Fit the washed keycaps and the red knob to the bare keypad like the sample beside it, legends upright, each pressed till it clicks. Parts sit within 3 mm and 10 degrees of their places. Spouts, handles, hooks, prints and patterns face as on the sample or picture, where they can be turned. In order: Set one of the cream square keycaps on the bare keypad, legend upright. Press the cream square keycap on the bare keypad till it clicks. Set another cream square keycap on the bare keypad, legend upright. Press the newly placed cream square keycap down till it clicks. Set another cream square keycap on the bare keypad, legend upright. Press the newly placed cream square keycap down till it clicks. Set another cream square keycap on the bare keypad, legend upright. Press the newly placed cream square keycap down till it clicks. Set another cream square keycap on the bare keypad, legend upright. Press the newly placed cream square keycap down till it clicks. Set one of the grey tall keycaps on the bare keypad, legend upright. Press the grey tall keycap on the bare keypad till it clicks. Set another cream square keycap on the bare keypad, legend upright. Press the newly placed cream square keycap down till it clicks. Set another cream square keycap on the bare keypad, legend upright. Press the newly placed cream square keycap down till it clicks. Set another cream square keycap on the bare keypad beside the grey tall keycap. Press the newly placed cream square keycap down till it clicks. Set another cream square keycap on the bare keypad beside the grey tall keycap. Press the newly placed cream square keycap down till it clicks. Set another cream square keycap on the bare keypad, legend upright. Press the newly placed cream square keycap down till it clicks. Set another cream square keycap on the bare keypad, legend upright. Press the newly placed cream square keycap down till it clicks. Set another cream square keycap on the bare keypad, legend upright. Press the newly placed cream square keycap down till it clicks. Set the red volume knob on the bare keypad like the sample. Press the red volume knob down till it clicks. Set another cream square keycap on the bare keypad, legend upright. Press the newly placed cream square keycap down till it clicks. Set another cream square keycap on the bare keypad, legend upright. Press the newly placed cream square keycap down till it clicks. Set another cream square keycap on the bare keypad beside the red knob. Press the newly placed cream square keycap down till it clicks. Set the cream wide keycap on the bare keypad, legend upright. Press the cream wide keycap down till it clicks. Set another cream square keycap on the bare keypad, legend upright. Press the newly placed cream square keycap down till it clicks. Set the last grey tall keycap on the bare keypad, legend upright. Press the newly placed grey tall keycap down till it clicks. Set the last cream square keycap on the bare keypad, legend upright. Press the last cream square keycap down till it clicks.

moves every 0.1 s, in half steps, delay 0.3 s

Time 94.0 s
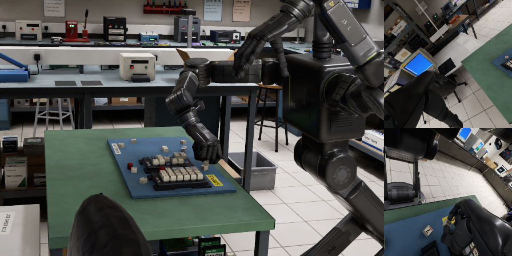C515 R517638663501600501573500432004t518532606i518560608m506543565r491541557l479540552e512575752 L544546556500600500596500527096t515512623i521394624m504394625r487393622l472396602e619556554

R440492522500590500500e512442532
R443490522500586500500e512432519
R449492522499580501500
R452492519499574501500e507462504
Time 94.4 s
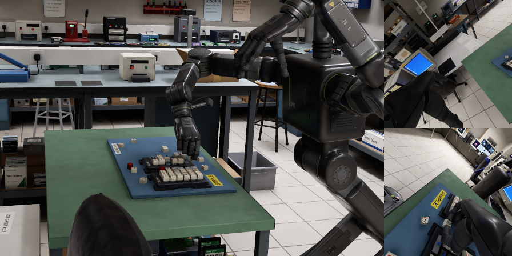C515 R503636668500600501509501400005t518532606i518560608m506544563r490543556l478542551e515565763 L544547556500600500596500527096t515512623i521394624m504394625r487393622l472396602e619556554

R452494519500574500500e502506513
R449494522500578500500e498528509
R443494522500586500500e496518496
R440494522499590501500e491512476
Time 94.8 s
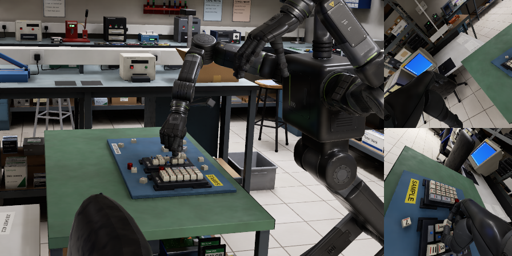C515 R494635671500600501462501407005t518532606i518560608m506544563r490543556l478542551e516558765 L544547556500600500596500527096t515512623i521394624m504394625r487393622l472396602e619556554

R442498521500586503500e489508467
R452504519501574501500e489510464
R467510513500552500500e491508465
R482514508500528500500
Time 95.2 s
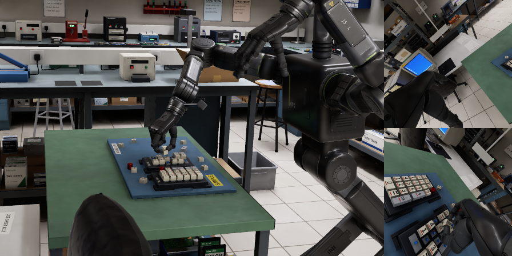C515 R482634675500600500417500444005t518532606i518560608m506544563r490543556l478542551e515561762 L544547556500600500596500527096t515512623i521394624m504394625r487393622l472396602e619556554

R493508505500512500500
hold
R503498503
hold
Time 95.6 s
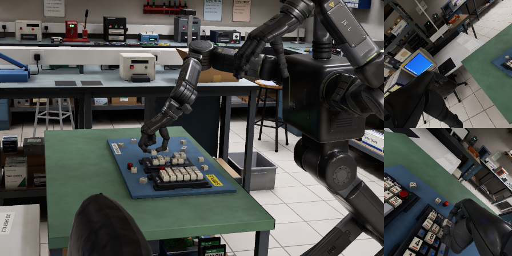C515 R475636677500600500404500473005t518532606i518560608m506544563r490543556l478542551e514563758 L544547556500600500596500527096t515512623i521394624m504394625r487393622l472396602e619556554

hold
hold
R501508501500498503500t500504499i501495498m500501500
R501516501500496503500t500501500i500499500m500501500
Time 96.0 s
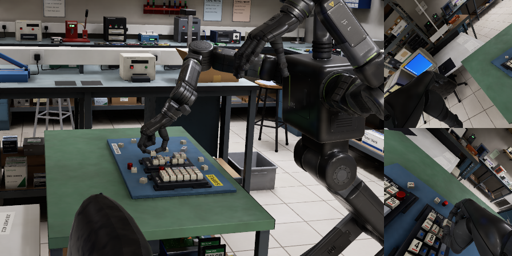C515 R476637677501600500403501474005t518532606i518560608m506544563r490543556l478542551e514563758 L544547556500600500596500527096t515512623i521394624m504394625r487393622l472396602e619556554

Rt500499500i500501500m500499500
Rt500498500i500502500m500499500
Rt500497500i500503500
R503496503t500497500i500503500
R509488505500500497500t500495500i499506500m500500503r500499502l500499501
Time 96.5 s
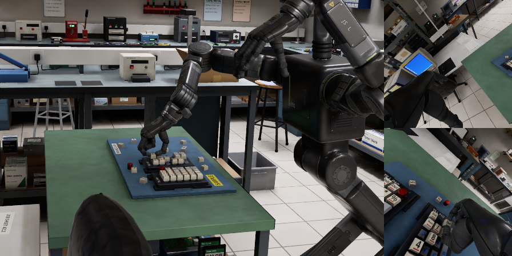C515 R475639677499600500404500472006t518532606i518561608m506544563r490543556l478542551e513564758 L544547556500600500596500527096t515512623i521394624m504394625r487393622l472396602e619556554

R513480509501500496500t499497500m500500506r500497503l501497503
R524484516502500491500i499503499r500498506l500499504
R531494519502500489500m500500506r500499504l500499503
R525504514502498491500m500500506l500500506
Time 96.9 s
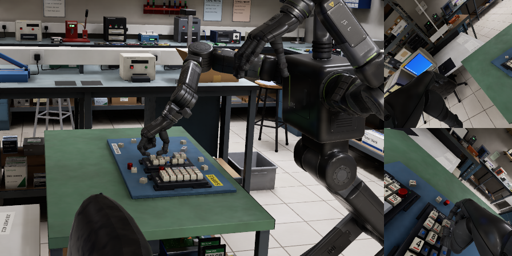C515 R477638677501600500404501472013t518527606i517566608m506544564r490542557l478541551e514563759 L544547556500600500596500527096t515512623i521394624m504394625r487393622l472396602e619556554

R510508506r500501504
R503518503
R501526501r500500502
R501532501500500497500i500500501r500500502e496512489
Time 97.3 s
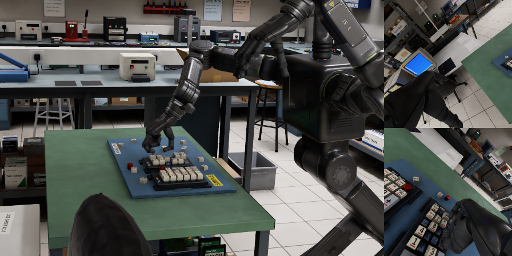C515 R481637680506600502404507472014t517526606i517568607m506543572r490541561l478539557e514563761 L544547556500600500596500527096t515512623i521394624m504394625r487393622l472396602e619556554

R503540503r500499501
R506538502502500494500i499503505
Rr500499501
Ri498506508
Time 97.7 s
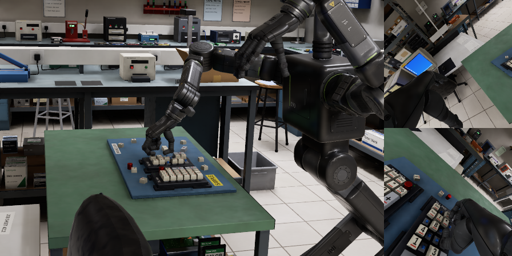C515 R480640680505600501404506472013t517526606i518565603m506544574r490541565l478540559e514564760 L545546556500600500596500527096t515512623i521394624m504394625r487393622l472396602e619556554

Ri498508509
Ri497509510
R514516505t500501500i498506507
R517486507t501504499i499502505m500500499r500501499l501500499
R538472518504498496500t501506498i500498501m500500497r500500497l501500497
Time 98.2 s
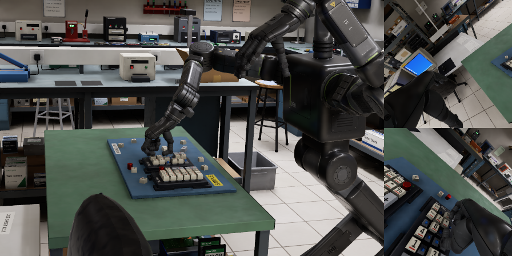C515 R480640680505600501404505472012t517526606i518563602m506544574r490540566l478540559e514564760 L545546556500600500596500527096t515512623i521394624m504394625r487393622l472396602e619556554

R570474533501498501500t501507498i501493498e514476536
R602484545499500504500t500498501i500499500m500500502r500500501l500499501e517482547
R619500552498500506500m500500502l500500502e516500549
R617510552498500506500m500500502l500500502e514514539
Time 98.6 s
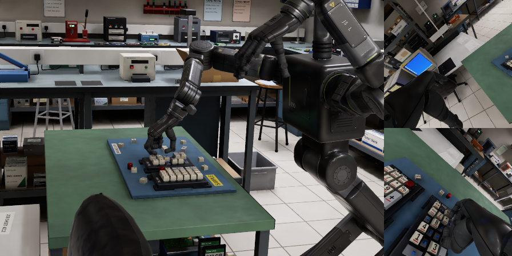C515 R485636681506600502404507472009t518531605i518565607m506544572r490540564l479540558e516561765 L544547555500600500596500527096t515512623i521394624m504394625r487393622l472396602e619556554

R603524546499498504500m500500501l500500501e509524526
R574526534499498504500i500501500e504520514
R545532521
R519530509
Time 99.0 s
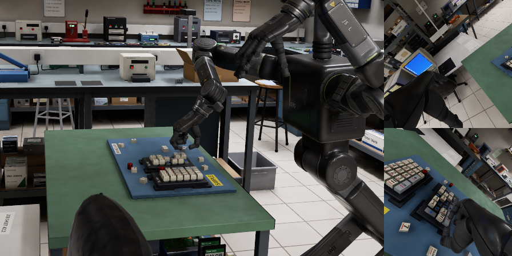C515 R508637692502600500404502471011t517528606i517565607m506543573r490540566l479539559e518562773 L545546556500600500596500527096t515512623i521394624m504394625r487393622l472396602e619556554

R506530502
R501526501
hold
R500502503
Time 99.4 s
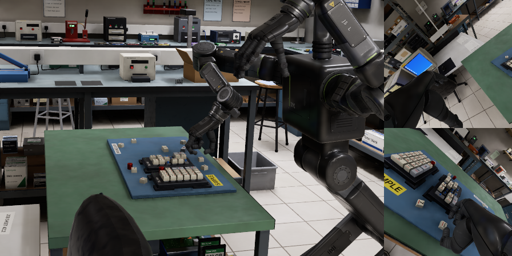C515 R516643695500600500404500471012t517528607i518566607m506543574r490540566l479539559e518567773 L544546556500600500596500527096t515512623i521394624m504394625r487393622l472396602e619556554

hold
hold
Rt500503500i500498500
Rt500505500i500495501
hold
